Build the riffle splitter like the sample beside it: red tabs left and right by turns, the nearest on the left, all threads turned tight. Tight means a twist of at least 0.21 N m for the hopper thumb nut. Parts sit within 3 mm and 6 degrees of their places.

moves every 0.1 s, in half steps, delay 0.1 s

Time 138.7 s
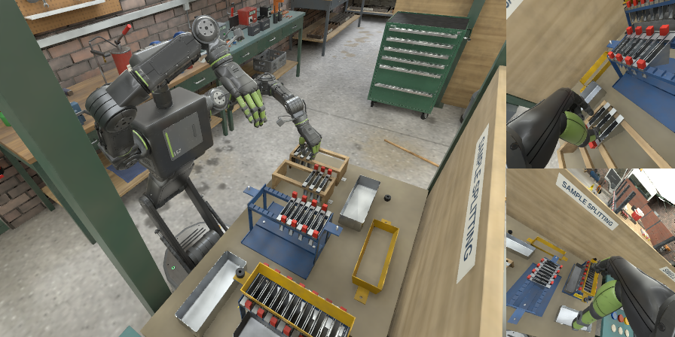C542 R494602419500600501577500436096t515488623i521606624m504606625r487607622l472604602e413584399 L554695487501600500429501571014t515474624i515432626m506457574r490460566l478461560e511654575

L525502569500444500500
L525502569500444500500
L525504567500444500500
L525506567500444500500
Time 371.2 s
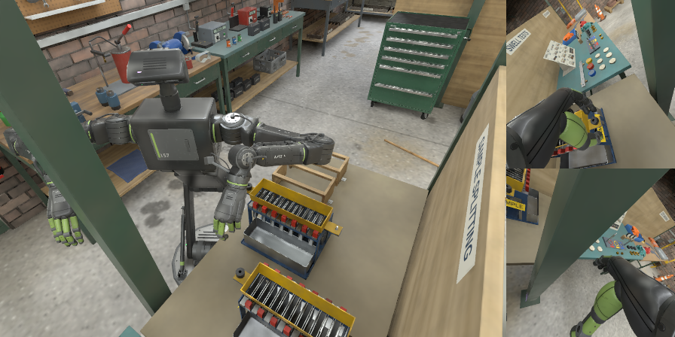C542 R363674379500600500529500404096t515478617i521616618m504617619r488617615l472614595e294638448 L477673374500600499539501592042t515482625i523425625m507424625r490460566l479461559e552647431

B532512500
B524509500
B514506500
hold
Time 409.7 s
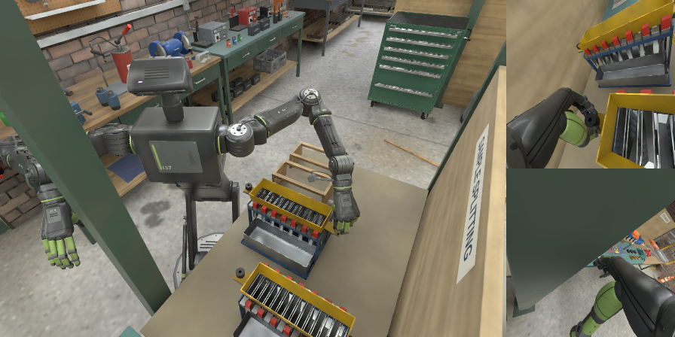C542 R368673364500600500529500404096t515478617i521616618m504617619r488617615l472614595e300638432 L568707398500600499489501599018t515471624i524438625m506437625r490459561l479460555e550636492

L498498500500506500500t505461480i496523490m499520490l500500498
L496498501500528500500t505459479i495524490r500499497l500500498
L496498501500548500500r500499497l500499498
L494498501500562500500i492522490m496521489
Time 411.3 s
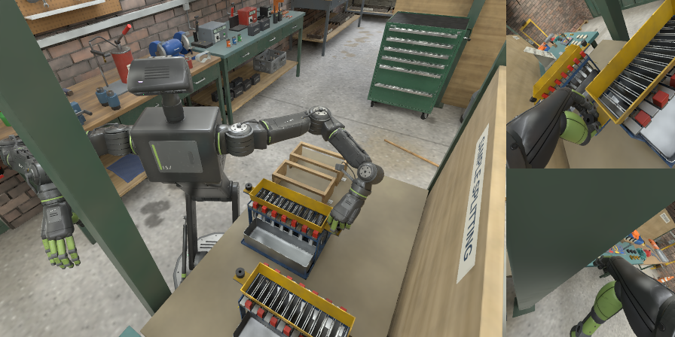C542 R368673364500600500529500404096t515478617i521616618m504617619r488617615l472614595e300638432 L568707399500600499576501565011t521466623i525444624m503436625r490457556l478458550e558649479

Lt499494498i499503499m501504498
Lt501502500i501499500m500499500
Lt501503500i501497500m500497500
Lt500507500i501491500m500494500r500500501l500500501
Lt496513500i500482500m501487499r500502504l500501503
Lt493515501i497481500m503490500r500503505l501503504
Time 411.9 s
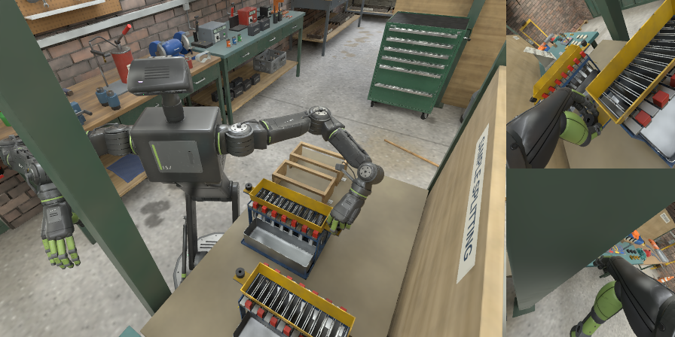C542 R368673364500600500529500404096t515478617i521616618m504617619r488617615l472614595e300638432 L568707399500600499576501565019t522470623i527440624m502432626r490457556l478458551e558649479

Lt495508501i497489501m503497500r500502506l500501504
Lt497502501i497498501m503503500l500501503
Ll500500502
Lt499498500i499503500r500500502
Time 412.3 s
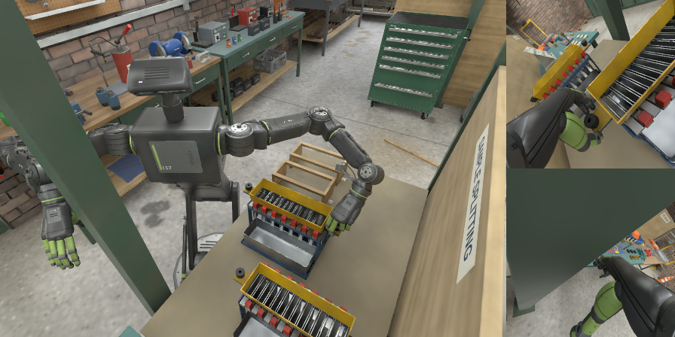C542 R368673364500600500529500404096t515478617i521616618m504617619r488617615l472614595e300638432 L568707399500600499576501565043t516482624i524424625m505425625r490460562l478460555e558649479

Lr500500502l501500502
L498498500500490500500i500501500r500500502
L500498500500458500500r500500502e484500536
L500498500502426498500l500500502
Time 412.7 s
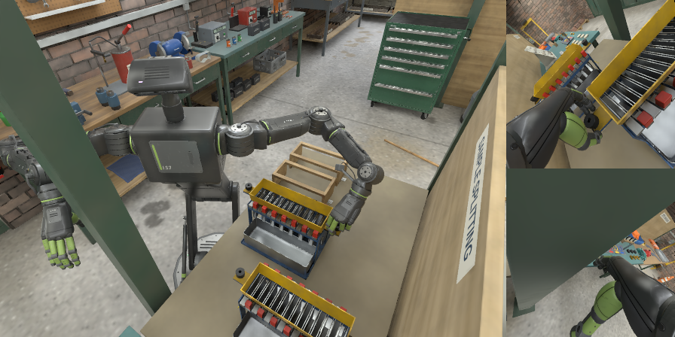C542 R368673364500600500529500404096t515478617i521616618m504617619r488617615l472614595e300638432 L568707399500600499574501567039t515480624i523426625m506426625r490460564l479461557e558648480

L498498500500412498500
L498496498498412500500e471460550
L500496498500420500500
L499498496500432500500e488442510
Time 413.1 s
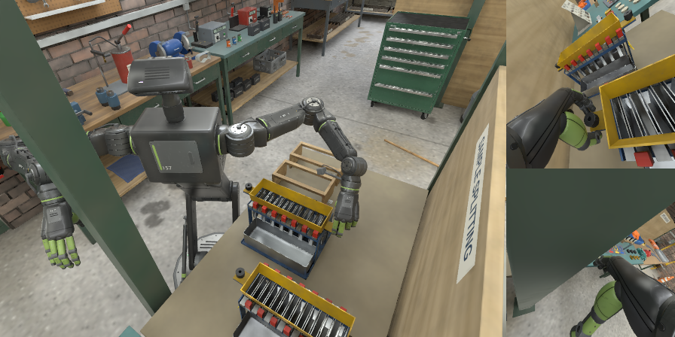C542 R368673364500600500529500404096t515478617i521616618m504617619r488617615l472614595e300638432 L568707399500600499522500598039t515480624i524426626m506426625r490460566l479461559e552643491

L497498496498458500500
L498498498498484500500
hold
hold
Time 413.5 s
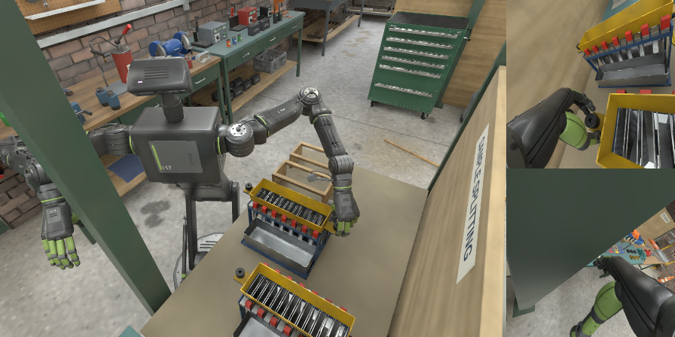C542 R368673364500600500529500404096t515478617i521616618m504617619r488617615l472614595e300638432 L568707398501600499489501599039t515480624i524426626m506426625r490460566l479461559e550635492

hold
hold
Lt500496500i500505500m500505500
hold
Lt500496500i500506500m500505500
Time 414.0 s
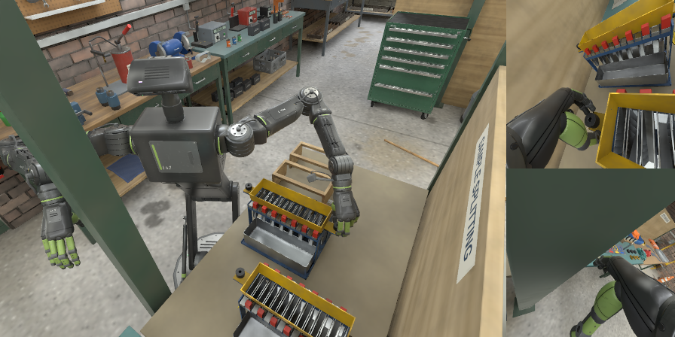C542 R368673364500600500529500404096t515478617i521616618m504617619r488617615l472614595e300638432 L568707398500600499489501599038t515480624i524427626m506427625r490460566l479461559e550635492

Lt500496500i500506500m500505500
Li500506500m500505500
Lt500496500i500506500m500505500
Lt500496500i500501500m500505500
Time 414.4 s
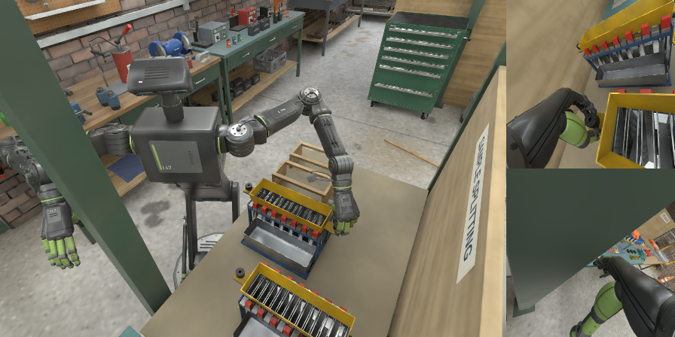C542 R368673364500600500529500404096t515478617i521616618m504617619r488617615l472614595e300638432 L568707398500600499489501599026t515475624i524435626m506434625r490460566l479461559e550635492

Lt500499500m500501500
Lt501486496i499509497m500506497r500500499l500500499
Lt503469488i497518494m499514493r500500497l500500497
Lt505457479i496524490m499521489l501500497
Lr500500497
Li497525490m499521490r500500497l501499498
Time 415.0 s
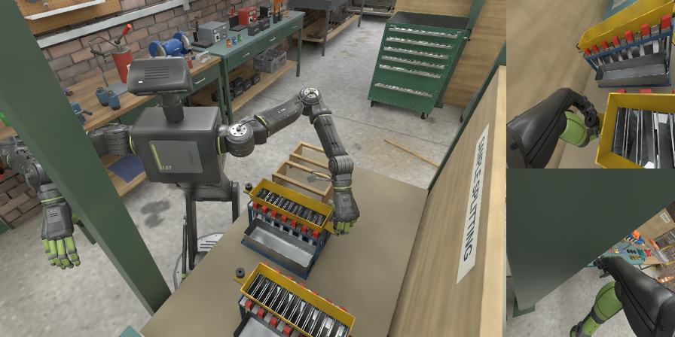C542 R368673364500600500529500404096t515478617i521616618m504617619r488617615l472614595e300638432 L568707398500600499489501599019t515471624i522437625m506437625r490460563l479461557e550635492

Ll501499498
Lt506459479r500500497l500500498
L502496498i493519491r500500497l500500498
Li491520490m505516491l500500498
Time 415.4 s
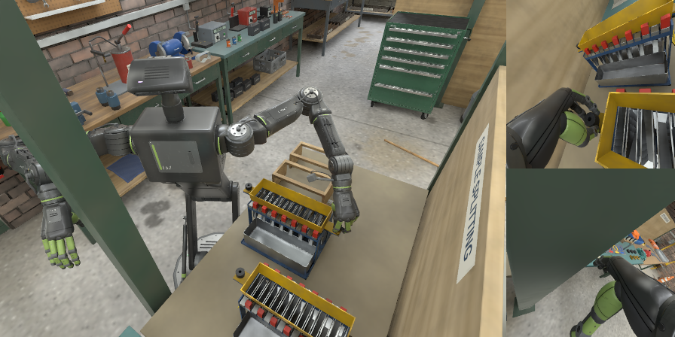C542 R368673364500600500529500404096t515478617i521616618m504617619r488617615l472614595e300638432 L568707399500600499489501599013t514470623i529441625m500442623r491460560l479460554e550635492

L500496498500510500500
L502496498502532500500i493523489r499499498l500499498
L497496496502552500500
L493496497500562500500t503462480i492527488
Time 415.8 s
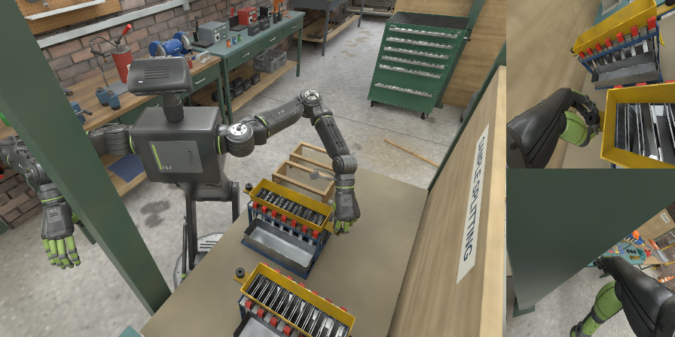C542 R368673364500600500529500404096t515478617i521616618m504617619r488617615l472614595e300638432 L569707399501600500505500600014t519469623i531439625m505440624r490459557l479459552e551637492

L490496500500566502500
L488496502500564502500t499461480i488526488m500515492r500498499l500499499
L488496502500560500500
L487496505502554500500t494463481i495532486m501511494
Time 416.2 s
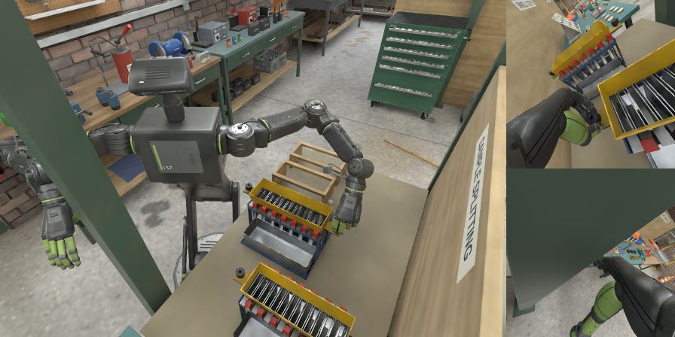C542 R368673364500600500529500404096t515478617i521616618m504617619r488617615l472614595e300638432 L570707398500600499548501588013t525468623i525434626m504445623r490458556l478458551e555646487

L485494505502548500500
L485494509502542502500t489463480i493532485m501507495
L485494509502532502500t486463480m501505496
L486494511502518500500
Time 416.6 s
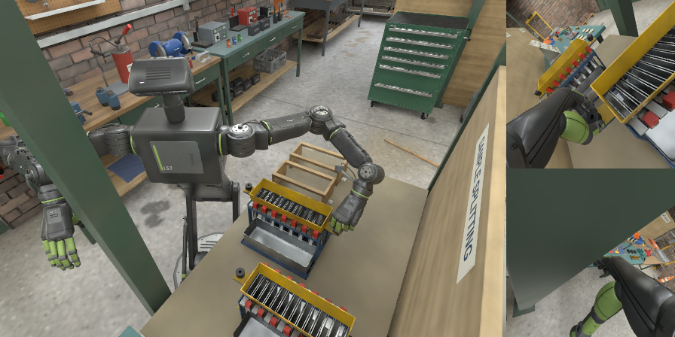C542 R368673363500600500529500404096t515478617i521616618m504617619r488617615l472614595e300638433 L569707397500600499573501569011t529467623i524435626m504446622r490457556l478458551e558648480

Lt484463480i495531486m501508496
hold
hold
Lt494477491i496518494m500505497
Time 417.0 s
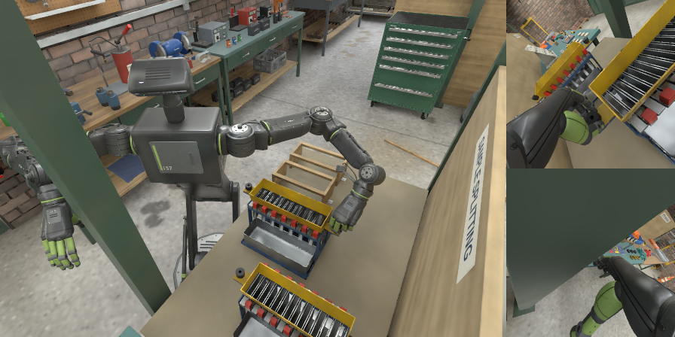C542 R368673364500600500529500404096t515478617i521616618m504617619r488617615l472614595e300638433 L569707398501600499575500566012t528467623i525435626m505445623r490457556l478458551e558648479

Lt499498500i498501500m500501500
Lt500502500i499498500m500498500
L490496510502504502500t500504500i500496500m500496500
Lt496508500i500492499m500488500r500501502l500501501
Lt491515501i500488499m501480501r500501504l500502504
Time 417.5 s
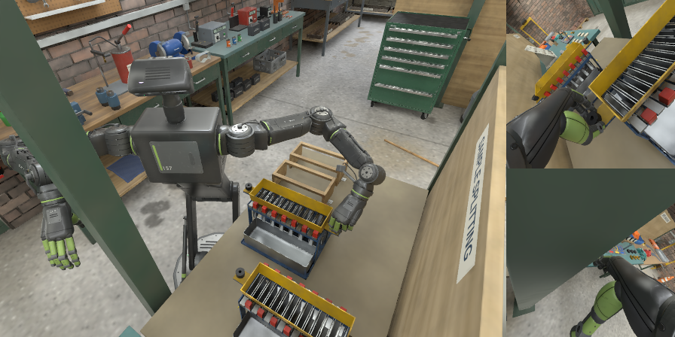C542 R368673364500600500529500404096t515478617i521616618m504617619r488617615l472614595e300638433 L569707398501600499575500566017t529470623i524432626m504443623r490457556l478458551e558648479

L491498508t490511501i500493499m501479501l501503504
Lt491506501i500498500m503487501r500501506l501502505
Lm502498501
Lt497499500m501503501r500501505
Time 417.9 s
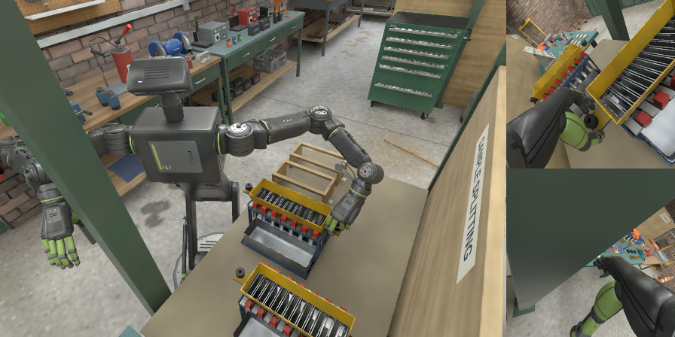C542 R368673364500600500529500404096t515478617i521616618m504617619r488617615l472614595e300638432 L568707399500600499576500565045t519482624i524423625m505421625r490459560l479461555e558648479

Lt498499500r500501503l500500502
Lm500502500r500500502
Lr500500501l500500502
hold
hold
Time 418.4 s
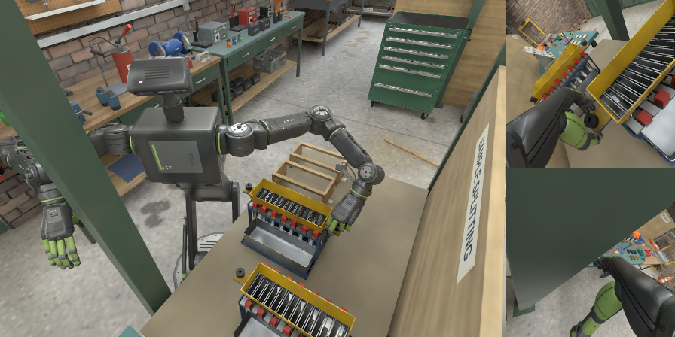C542 R368673364500600500529500404096t515478617i521616618m504617619r488617615l472614595e300638432 L568707399500600500576500565042t515482624i524424626m506424625r490460566l478461559e559648479

L498472500
L503446504
L526434519
L552432537
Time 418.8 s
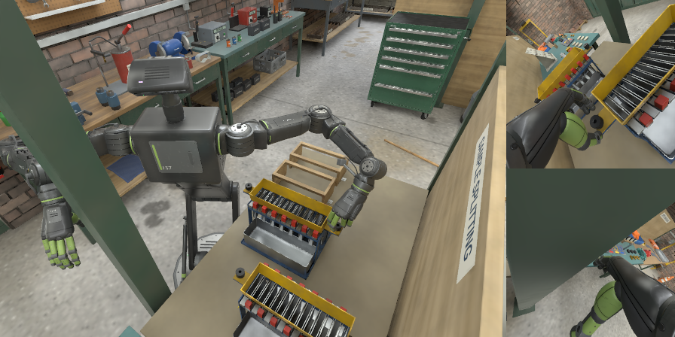C542 R368673364500600500529500404096t515478617i521616618m504617619r488617615l472614595e300638432 L569699400500600500576500565042t515482624i524424626m506424625r490460566l478461559e558647479

L570436550e500500500
L582442558
L588444559
L588444559
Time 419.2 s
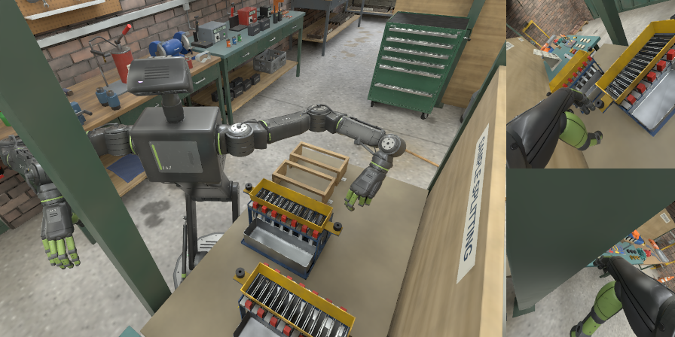C542 R368673364500600500529500404096t515478617i521616618m504617619r488617615l472614595e300638432 L586686411500600499576501565042t515482624i524424626m506424625r490460566l478461559e558646479

L579450552
L565456545e513468459
L549468533e509462464
L533478522e505470471
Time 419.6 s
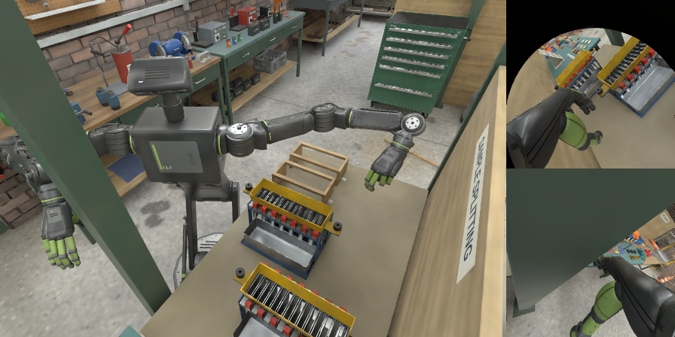C542 R368673364500600500529500404096t515478617i521616618m504617619r488617615l472614595e300638432 L602676422500600499576501565042t515482624i524424626m506424625r490460566l478461559e561642472

L518486511e504482477
L507490507
hold
L500498502
